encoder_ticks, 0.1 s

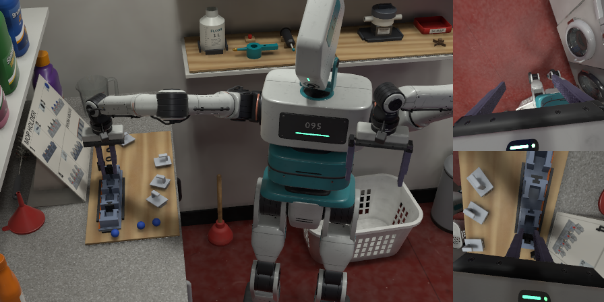R joints 120 25 96 95 63 70 48, 189 -659 79, 0 0 -100, 32 -95 0, 27. L joints 145 44 -106 112 -46 98 -114, 326 181 282, 0 0 -100, 0 -100 0, 128. Torso joints 383. Base. Camera 1597 22 1312, -78 -15 -61, -19 98 -1
3411,2333,3142,3128,2767,2845,2591,27,3696,2551,840,3327,1525,3160,746,128,383,0,0,2048

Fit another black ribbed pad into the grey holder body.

3408,2331,3147,3132,2770,2841,2589,0,3696,2552,840,3327,1525,3160,746,128,383,0,0,2048
